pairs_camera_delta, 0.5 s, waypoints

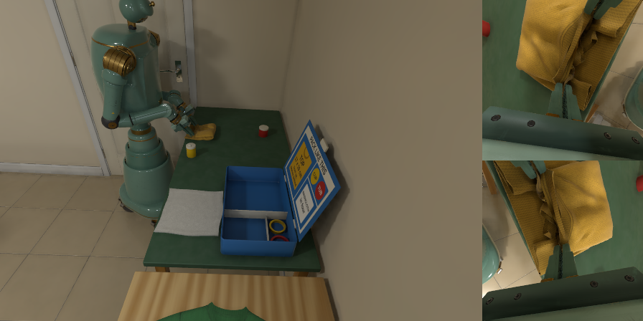R -301 -162 1558, 56 58 59, 83 -38 -41, 3. L -297 -238 1660, 56 75 36, -83 50 25, 4. Base. Camera 1597, 5 -80 -59

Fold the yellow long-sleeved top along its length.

R: position x=+0 y=+1 z=+0 rotation rx=+0.0 ry=+0.5 rz=+0.2 grip=-3 | L: position x=-1 y=+0 z=+0 rotation rx=-0.1 ry=-0.1 rz=+0.0 grip=+2 | base forward=-33 left=+0 turn_left=+0.0
